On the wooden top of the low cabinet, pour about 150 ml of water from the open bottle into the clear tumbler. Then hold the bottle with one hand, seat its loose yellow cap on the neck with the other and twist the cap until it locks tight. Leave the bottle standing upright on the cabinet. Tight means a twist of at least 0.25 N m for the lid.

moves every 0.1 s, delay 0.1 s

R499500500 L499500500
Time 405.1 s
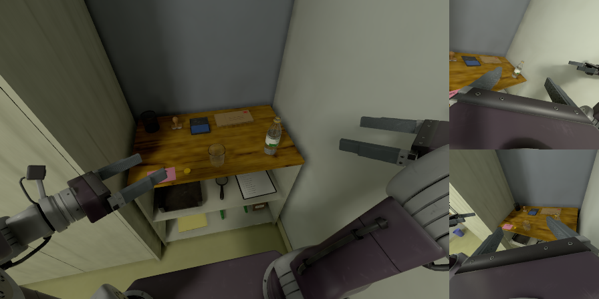C546 R574573333434535566572505569110e558541272 L458591324568516572573471438110e453539248

R498505508499501499500
R496513519498503498500
R494521530498505497500
R492527538497506497500
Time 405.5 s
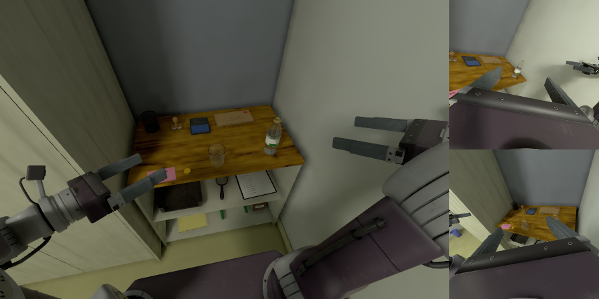C546 R573577339437538567574505567110e557541273 L458591324568516572573471438110e453539248

R492530542496507496500
R492530543496508496500
R492530542496508496500
R492531542496508496500
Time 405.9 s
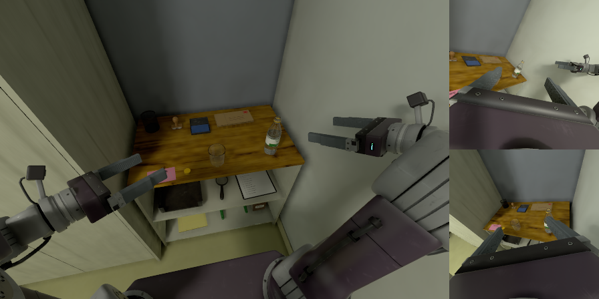C546 R569590356445544571580505560110e556541276 L458591324568516572573471438110e453539248

R492531542496508495500
R492531542497508495500
R493531542497508496500
R493531542496508496500
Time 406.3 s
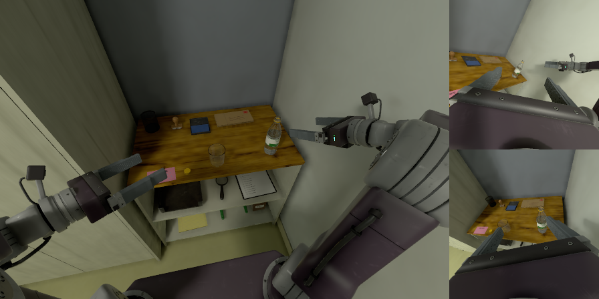C546 R566604374455551573586503551110e556542282 L458591324568516572573471438110e453539248

R493531542496508496500
R493531542497508496500
R495534538498506497500
R499539532499504498500
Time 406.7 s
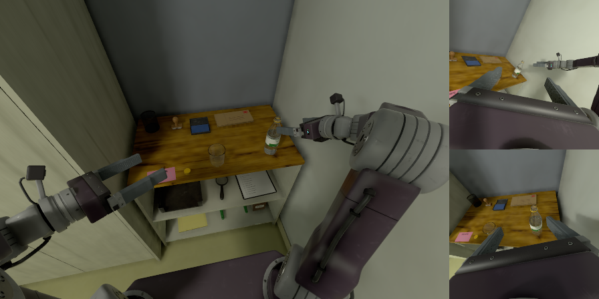C546 R563618392465558574591501542110e558546293 L458591324567516572573471438110e453539248

R502543527
R504545523
R505542520
R504536517
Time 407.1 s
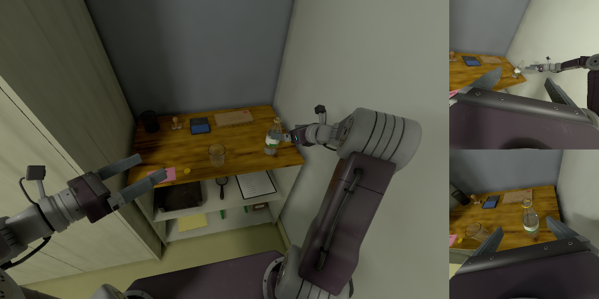C546 R564637403467559574591501540110e563555307 L458591324568516572573471438110e453539248

R503529514
R502522511
R501514507
R500505502500501499500
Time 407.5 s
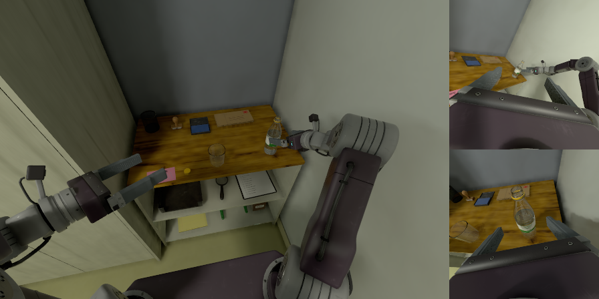C546 R565648409467559574591501540110e567564316 L458591324568516572573471438110e453539248

R500500500
hold
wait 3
R500498499
hold
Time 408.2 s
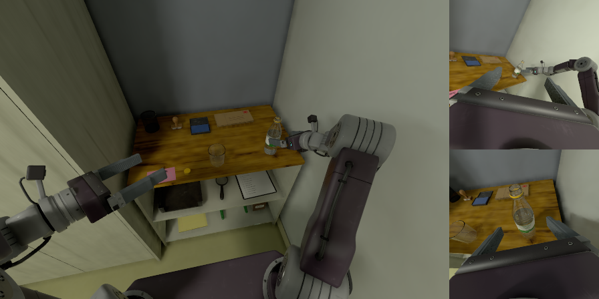C546 R565649410468559574592500540110e566565317 L458591324568516572573471438110e453539248

hold
R499500500
R496506507
R492513515
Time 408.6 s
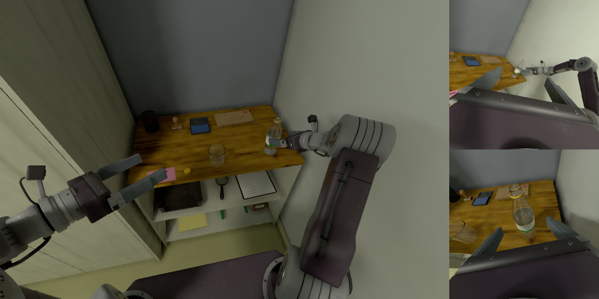C546 R565649410468559574592500540110e566565317 L458591324568516572573471438110e453539248

R490518521
R489520523
R490519522
R491516519
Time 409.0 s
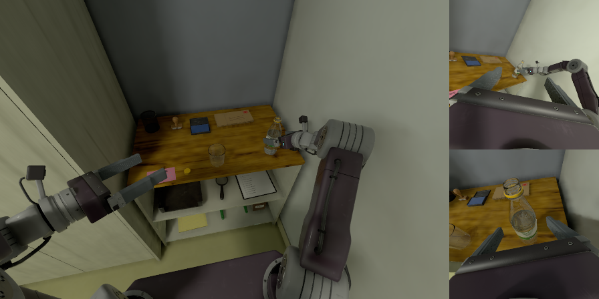C546 R561658419468559574592500540110e565573324 L458591324568516572573471438110e453539248

R493512515
R495509511
R497505506
hold
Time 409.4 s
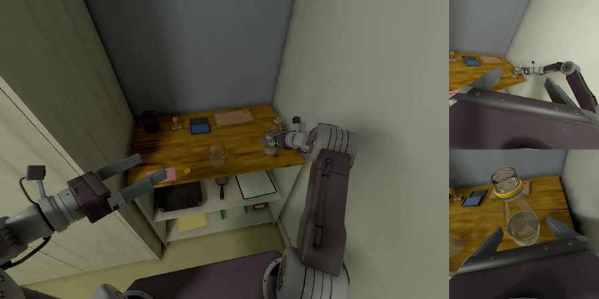C546 R558663425468559574592500540110e564581329 L458591324568516572573471438110e453539248

hold
hold
hold
R500498499500500501460
R499498499500500501460
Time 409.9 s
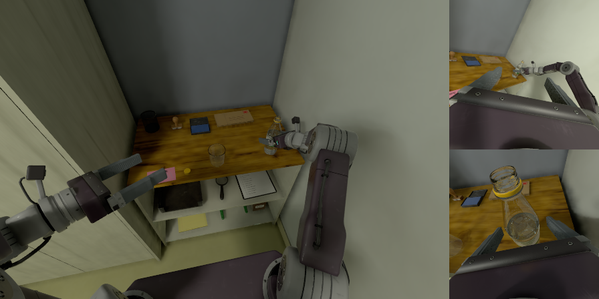C546 R558663426468559574592500540110e564582329 L458591324568516572573471438110e453539248

R499499499500500500460
R499499499501500500473
hold
R500499499500500500500
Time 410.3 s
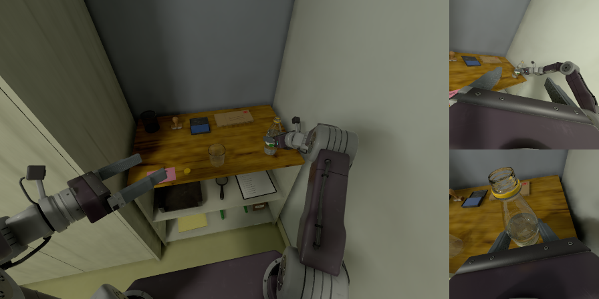C546 R558663426468559574592500540061e564582329 L458591324568516572573471438110e453539248

R500498500
R500490499
R500480499
R500473499
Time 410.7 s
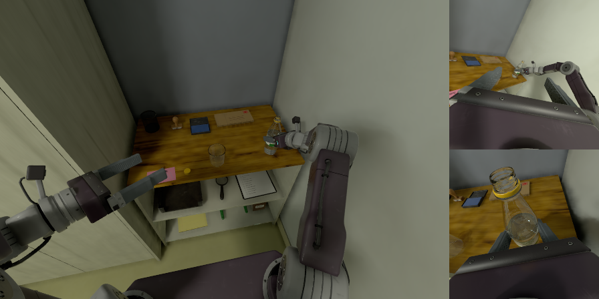C546 R558662425468559574592500540060e564581329 L458591324568516572573471438110e453539248

R499470498
R499472498
R500477499
R500486500
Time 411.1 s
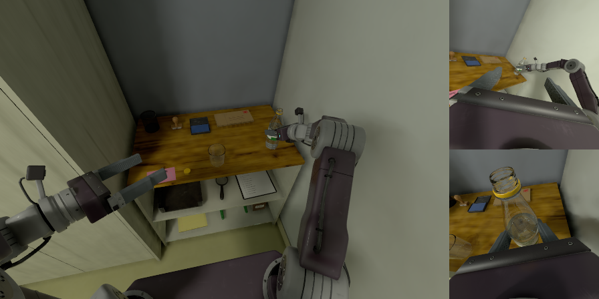C546 R558651425468559574592500539060e563574325 L458591324568516572573471438110e453539248

hold
hold
hold
hold
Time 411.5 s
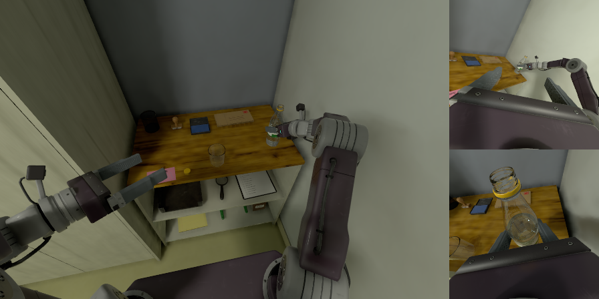C546 R559648426468559574592500540060e562573325 L458591324568516572573471438110e453539248

hold
R499498498
R499497497
hold
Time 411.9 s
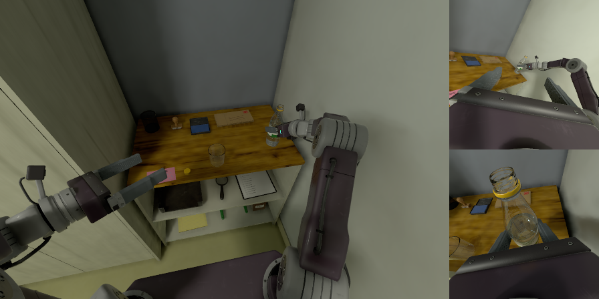C546 R558648426468559574592500540060e562573325 L458591324568516572573471438110e453539248

hold
hold
R489502488497498502500
R478505477493495504500
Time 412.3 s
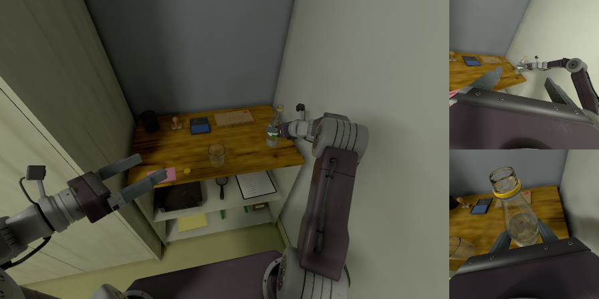C546 R558648425468559574592500540060e562573324 L458591324568516572573471438110e453539248

R470506468490493506500
R465507461488493508500
R463508458488492509500
R462508458487491509500
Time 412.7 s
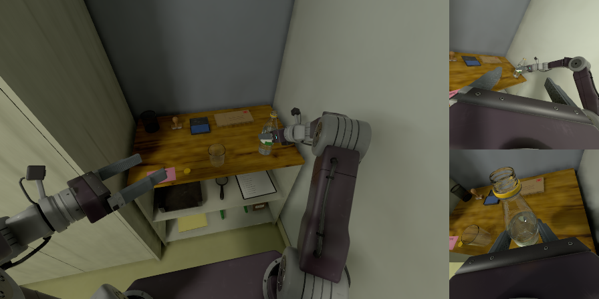C546 R547651413457565563588514546060e560568322 L458591324568516572573471438110e453539248

R462508458487491509500
R462508458487492509500
R460507460487491509500
R457507463487491510500
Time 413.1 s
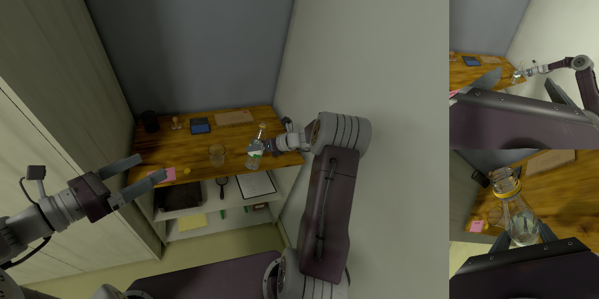C546 R531655396442568545579534551060e558565321 L458591324568516572573471438110e453539248

R453506469487491510500
R449504476487491509500
R448502479487491509500
R448502480487492510500
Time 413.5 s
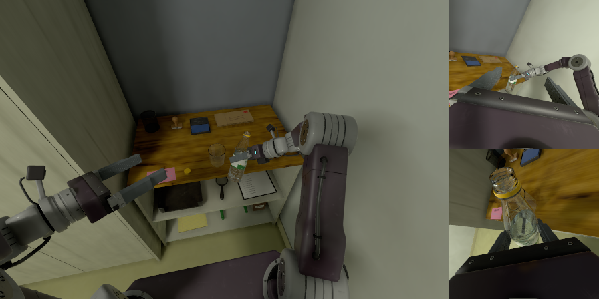C546 R511658384428565524566554552060e552568324 L458591324568516572573471438110e453539248

R449502480487492510500
R449502480487492509500
R451502480487492509500
R456502482487493510500
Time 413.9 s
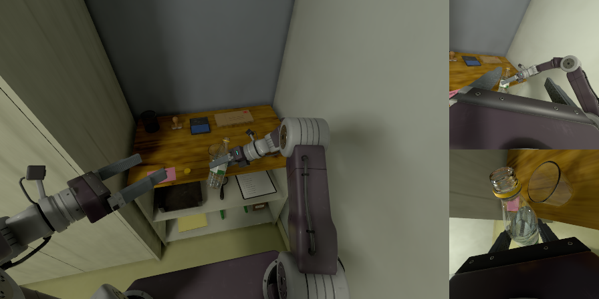C546 R489660376418558502552572547060e544575329 L458591324568516572573471438110e453539248

R472503488486496509500
R488504494485499507500
R497501497486500506500
R500498498488500505500
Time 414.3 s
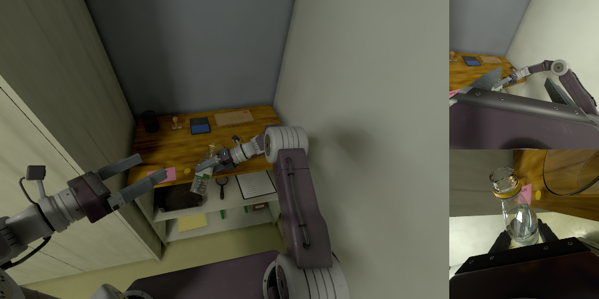C546 R477662371412546486539586533060e539586335 L458591324568516572573471438110e454539248

R501496498490500503500
R500496498492500502500
R500497499496500502500
hold
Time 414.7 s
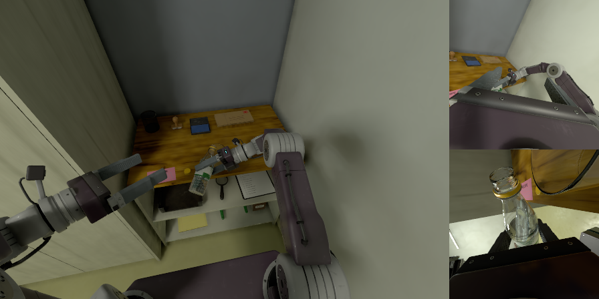C546 R477661370410539479535592520060e540592337 L458591324568516572573471438110e453539248

hold
hold
hold
hold
